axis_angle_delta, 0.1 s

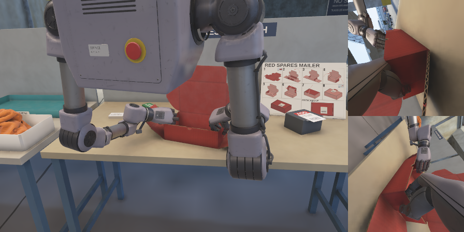R 442 -110 61, 49 -3 -87, 8 100 2, 10, tips 15 33 124, 21 57 126, 5 58 125, -12 57 122, -30 55 110. L 503 138 58, 91 -4 -41, 3 100 -3, 0, tips 14 -41 124, 21 -54 126, 5 -55 126, -11 -44 119, -29 -49 110. Base. Camera -513 -313 520, 85 37 -37, 38 -92 -4

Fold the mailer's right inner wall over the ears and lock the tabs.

right position: 0.0 0.0 0.0; gripper: 3.0; thumb: 0.0 -1.0 0.0; index: 0.1 1.3 -0.1; middle: 0.0 1.2 0.0; ring: -0.1 0.9 -0.1; little: -0.3 1.5 0.0
left position: -0.1 0.0 -0.3; rotation: 0.24 -0.95 -0.20 0.7; gripper: 0.0; thumb: 0.5 -2.0 -0.9; index: -0.1 1.2 -0.5; middle: 0.0 0.9 -0.5; ring: 0.0 -0.4 0.2; little: 0.0 0.0 0.0
